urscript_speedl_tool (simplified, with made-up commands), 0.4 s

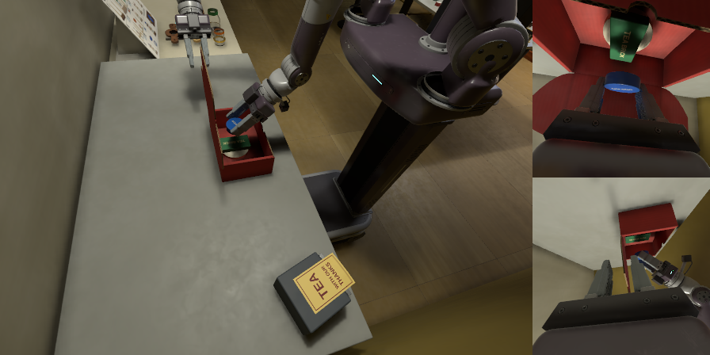R -166 421 713, 19 71 -68, 96 2 29, 34. L -48 496 537, -70 69 -20, 27 0 -96, 54. Base. Camera 615, 7 81 58, 100 -9 0

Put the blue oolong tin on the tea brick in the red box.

right: speedl(in_tool([0.000, 0.000, 0.000, 0.00, -0.01, 0.00]), a=5)
right: rq_move(163)
left: speedl(in_tool([0.021, -0.005, 0.022, 0.00, 0.00, 0.00]), a=5)
left: rq_move(117)
set_base([0.000, 0.000, 0.000])
